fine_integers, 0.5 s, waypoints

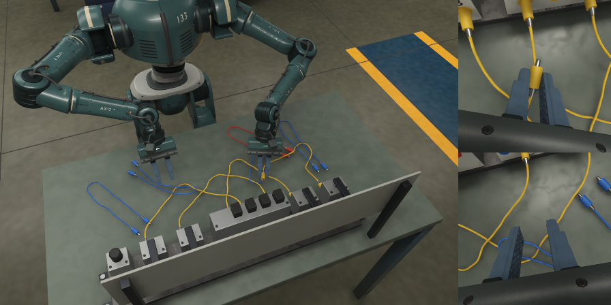R 490 -126 145, 50 1 -87, 2 -100 0, 28. L 541 191 85, 46 -18 -87, -39 -92 -1, 13. Base. Camera 1151 -148 1056, -59 21 -78, 34 94 0
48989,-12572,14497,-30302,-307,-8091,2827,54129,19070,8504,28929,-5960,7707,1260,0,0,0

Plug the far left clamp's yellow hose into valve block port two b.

49001,-12603,14501,-30293,-311,-8087,2827,60124,12687,5736,30464,131,8165,0,4,-1,0
